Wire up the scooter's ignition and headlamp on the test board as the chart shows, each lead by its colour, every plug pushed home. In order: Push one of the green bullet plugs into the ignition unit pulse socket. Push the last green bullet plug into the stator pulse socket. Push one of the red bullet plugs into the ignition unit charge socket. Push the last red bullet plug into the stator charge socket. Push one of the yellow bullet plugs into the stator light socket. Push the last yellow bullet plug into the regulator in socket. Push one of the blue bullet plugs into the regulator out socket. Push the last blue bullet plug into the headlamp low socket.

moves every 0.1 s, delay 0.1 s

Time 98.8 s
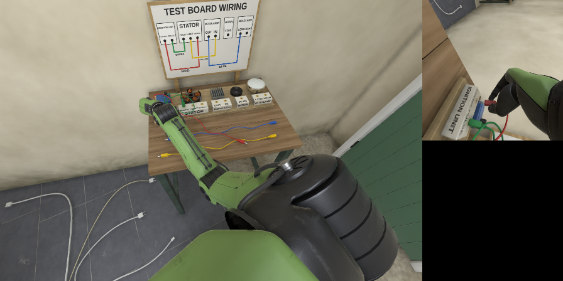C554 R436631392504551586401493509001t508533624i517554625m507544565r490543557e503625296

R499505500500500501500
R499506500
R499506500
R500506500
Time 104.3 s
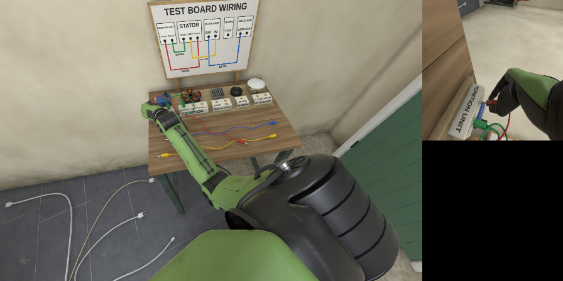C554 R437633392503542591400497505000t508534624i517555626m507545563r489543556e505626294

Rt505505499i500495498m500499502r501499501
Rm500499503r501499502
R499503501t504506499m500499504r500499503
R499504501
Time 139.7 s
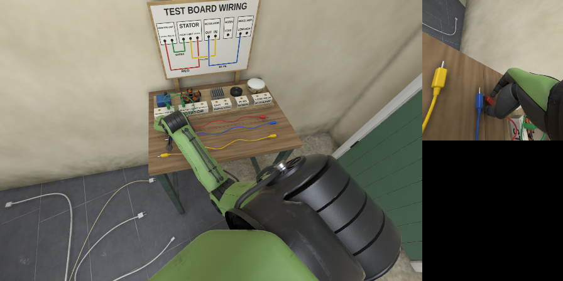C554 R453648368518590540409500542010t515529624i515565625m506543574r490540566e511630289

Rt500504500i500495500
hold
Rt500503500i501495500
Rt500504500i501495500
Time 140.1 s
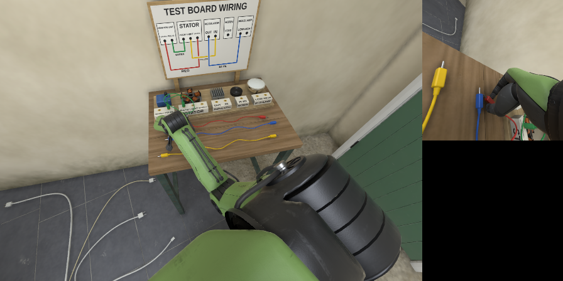C554 R453648368518590540409500542003t515533624i516560626m506543574r490540566e511630289

Ri501495500
Rt500500499i500498500
Rt501504499i501494498m500500499r500500499
Rt501506498i501492497m500500497r500500497
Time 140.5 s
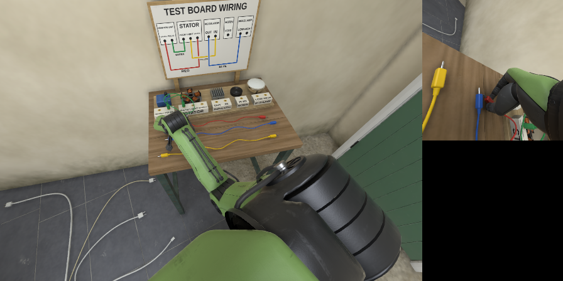C554 R453648368518590540409500542002t515534624i516558626m506543574r490540566e511630289

Rt501507498i501493497
Rt500506499i500496499m500500497r500500497
Rt500505499m500500497r500500497
Rt500504499m500500497
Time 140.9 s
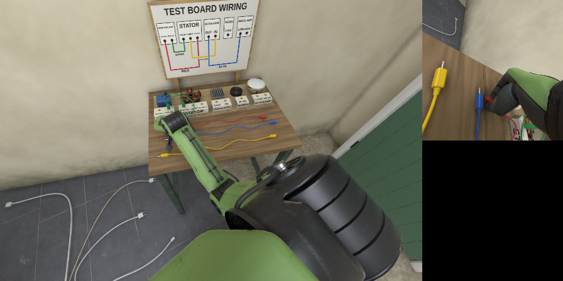C554 R453648368518590540409500542001t515534624i516558626m506544570r490540562e511630289

R499502501r500501498
hold
hold
R498501501496504502500
R496501503493508504500
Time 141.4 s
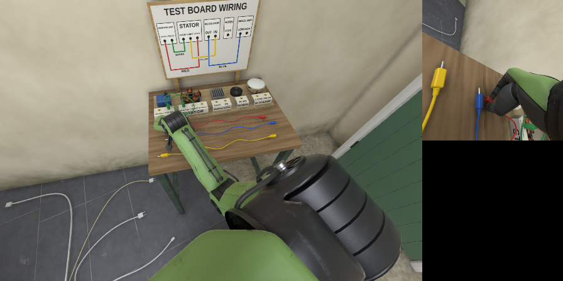C554 R453648368518590540409500542002t515534624i516557626m506544568r490541560e511630289

R494501504491511505500
R494501504490513506500
R493501504489514507500
R493501504490515507500
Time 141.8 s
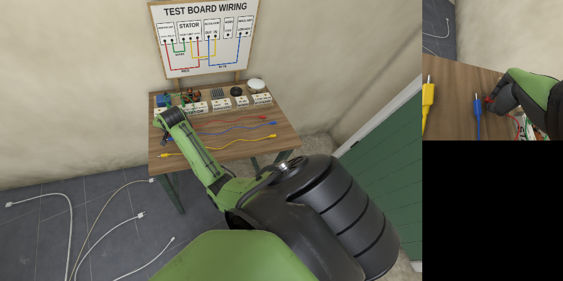C554 R451648369516596525418500557002t515534624i516557626m506544568r490541560e508627294

R493501504491515507500
R494501503492515508500
R493501503493515508500
R493502503493515508500
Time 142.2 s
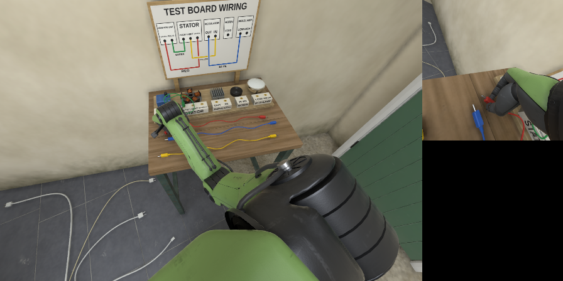C554 R448648370509599509432500573002t515534624i516557626m506544568r490541560e506625297

R493502503493515509500
R494502503494515509500
R495501503494515509500
R495501503495515510500
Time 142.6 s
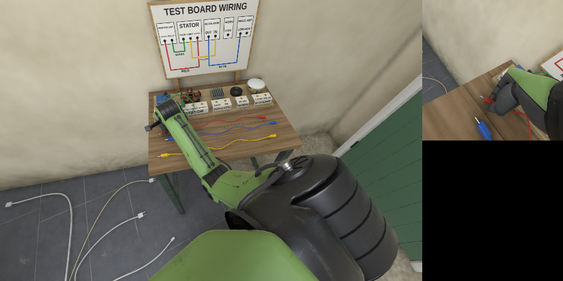C554 R445648371497600498449500586002t515534624i516557626m506544568r490541560e505624298

R494502502496515511500
R495503502496514511500
R495502502496514511500
R495502502496514511500t502505499
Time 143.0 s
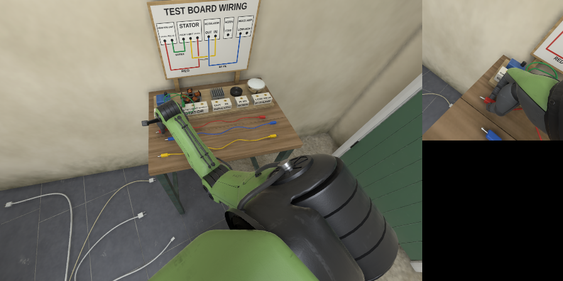C554 R442648371479598494470500595002t515534624i516557626m506544568r490541560e506625297

R496503501497513512500
R496503501498512512500
R497503500498510510500
R497504500499507508500
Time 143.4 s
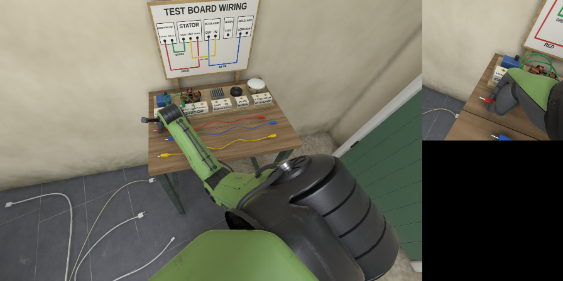C554 R440648372465593495486500599001t515534624i516557626m506544568r490541560e507626295

R498503500500504505500
hold
hold
Rt501505498i501495498m500500499r500500499
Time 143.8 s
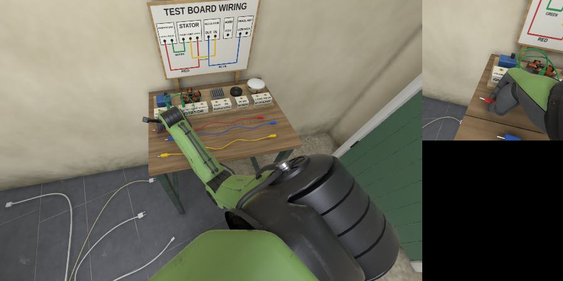C554 R440648372459591497491500600001t516534624i516558626m506544568r490541560e508627294

Rt500506498m500500498
R500504500500501501500i501494498
R500505500499503503500i501495499r500501499
R500506500
